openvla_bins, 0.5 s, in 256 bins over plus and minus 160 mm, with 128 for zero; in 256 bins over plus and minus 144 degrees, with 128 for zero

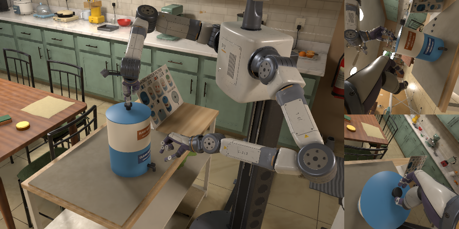R -196 -62 1332, -2 87 49, -17 -49 85, 35, tips 15 23 124, 24 71 126, 6 75 127, -10 40 66, -21 39 59. L -27 154 1148, -69 66 31, 44 72 -54, 13, tips 15 -28 124, 15 -67 126, 6 -44 74, -10 -40 66, -22 -39 59. Base. Camera 1776, 3 -87 -49

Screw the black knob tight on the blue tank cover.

128 126 127 129 93 108 112 128 128 128 128 128 128 128 122 127 128 128 128 128 128 128 128 128 128 128 128 128 34 128 128 128 128 128 128 128 128 128 128 128 128 128 128 128 128 128 128
